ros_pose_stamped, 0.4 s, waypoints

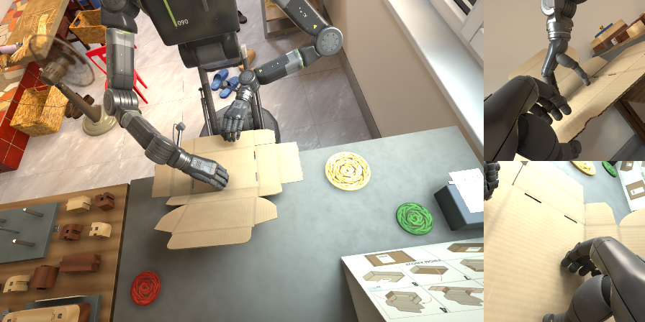R 529 -35 17, 0 0 -100, 31 95 0, 68, tips 15 5 125, 21 88 126, 4 88 125, -12 90 122, -27 91 108. L 371 36 15, 60 -30 -75, -67 34 -67, 36, tips 15 -21 125, 21 -72 125, 4 -72 125, -13 -72 121, -28 -74 109. Base. Camera 920 167 802, -48 -11 -87, 10 98 -17
right_pose: {position: {x: 0.5287, y: -0.0351, z: 0.0171}, orientation: {x: 0.155, y: 0.988, z: 0.001, w: 0.002}}
right_gripper: {position: 0.0675}
right_thumb: {thumb_x: 0.0147, thumb_y: 0.0054, thumb_z: 0.1246}
right_index: {index_x: 0.0207, index_y: 0.0882, index_z: 0.1256}
right_middle: {middle_x: 0.0043, middle_y: 0.0876, middle_z: 0.1249}
right_ring: {ring_x: -0.0124, ring_y: 0.0901, ring_z: 0.1216}
right_little: {little_x: -0.0272, little_y: 0.0914, little_z: 0.1083}
left_pose: {position: {x: 0.3706, y: 0.0362, z: 0.0154}, orientation: {x: -0.491, y: 0.795, z: -0.302, w: 0.188}}
left_gripper: {position: 0.0359}
left_thumb: {thumb_x: 0.0149, thumb_y: -0.0208, thumb_z: 0.1248}
left_index: {index_x: 0.0214, index_y: -0.0715, index_z: 0.1252}
left_middle: {middle_x: 0.0041, middle_y: -0.0718, middle_z: 0.1254}
left_ring: {ring_x: -0.0126, ring_y: -0.0719, ring_z: 0.1214}
left_little: {little_x: -0.0278, little_y: -0.0741, little_z: 0.1093}
base: {forward: 0.0000, left: 0.0000, turn_left: 0.000}

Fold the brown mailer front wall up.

right_pose: {position: {x: 0.5266, y: -0.0370, z: 0.0071}, orientation: {x: 0.155, y: 0.988, z: 0.000, w: -0.001}}
right_gripper: {position: 0.0726}
right_thumb: {thumb_x: 0.0148, thumb_y: 0.0037, thumb_z: 0.1247}
right_index: {index_x: 0.0217, index_y: 0.0902, index_z: 0.1256}
right_middle: {middle_x: 0.0033, middle_y: 0.0911, middle_z: 0.1259}
right_ring: {ring_x: -0.0124, ring_y: 0.0899, ring_z: 0.1217}
right_little: {little_x: -0.0271, little_y: 0.0913, little_z: 0.1083}
left_pose: {position: {x: 0.4002, y: 0.0347, z: 0.0630}, orientation: {x: -0.520, y: 0.808, z: -0.234, w: 0.148}}
left_gripper: {position: 0.0259}
left_thumb: {thumb_x: 0.0151, thumb_y: -0.0228, thumb_z: 0.1245}
left_index: {index_x: 0.0214, index_y: -0.0716, index_z: 0.1252}
left_middle: {middle_x: 0.0038, middle_y: -0.0719, middle_z: 0.1250}
left_ring: {ring_x: -0.0125, ring_y: -0.0720, ring_z: 0.1214}
left_little: {little_x: -0.0276, little_y: -0.0737, little_z: 0.1092}
base: {forward: 0.0002, left: 0.0001, turn_left: 0.000}
